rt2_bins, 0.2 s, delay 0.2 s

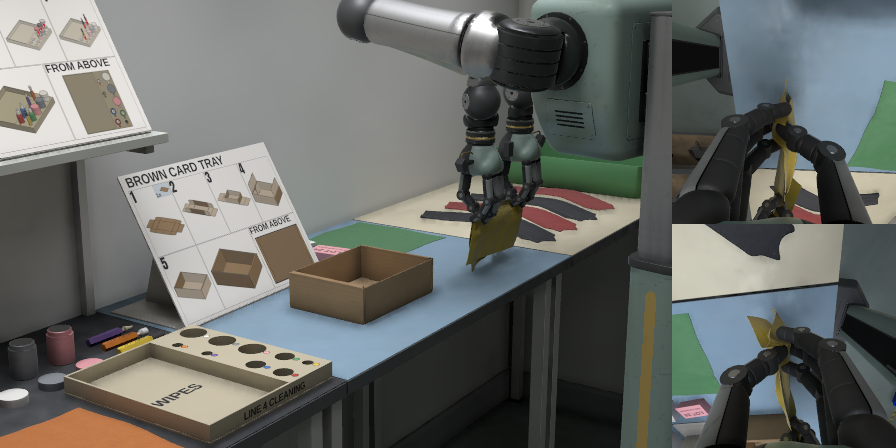R 371 -144 127, 0 0 -100, -99 -17 0, 0, tips 0 -5 143, 23 1 144, 0 12 148, -23 2 144. L 339 25 126, 0 1 -100, 99 17 0, 0, tips 0 0 141, 23 -1 144, 0 -15 149, -23 -3 145. Base. Camera -1010 1658 646, 71 -65 -25, -68 -74 -1

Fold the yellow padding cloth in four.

0 126 128 126 128 130 128 255 128 128 128 128 128 128 128 128 128 128 128 128 126 128 125 128 130 128 255 128 128 128 128 128 128 128 128 128 128 128 128 128 128 128
